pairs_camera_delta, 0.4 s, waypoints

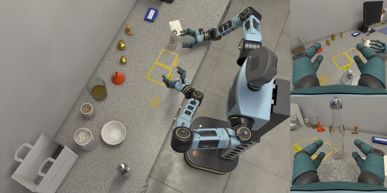R 257 -387 1950, -99 13 6, -10 -92 38, 74, tips 19 -45 131, 19 45 131, -19 45 131, -19 -45 131. L 151 -126 1642, -52 -63 57, 84 -51 21, 85, tips 19 50 131, 19 -50 131, -19 -51 131, -19 50 131. Camera 2669, -2 -37 -93

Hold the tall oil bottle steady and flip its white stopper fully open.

R: position x=-32 y=+5 z=+2 rotation rx=+0.6 ry=+0.3 rz=-0.2 grip=-10 thumb thumb_x=+0 thumb_y=+5 thumb_z=+0 index index_x=+0 index_y=-5 index_z=+0 middle middle_x=+0 middle_y=-5 middle_z=+0 ring ring_x=+0 ring_y=+5 ring_z=+0 | L: position x=+3 y=-6 z=+1 rotation rx=-0.1 ry=+0.2 rz=+0.5 grip=-24 thumb thumb_x=+0 thumb_y=-14 thumb_z=+1 index index_x=+0 index_y=+12 index_z=+0 middle middle_x=+0 middle_y=+12 middle_z=+0 ring ring_x=+0 ring_y=-13 ring_z=+0
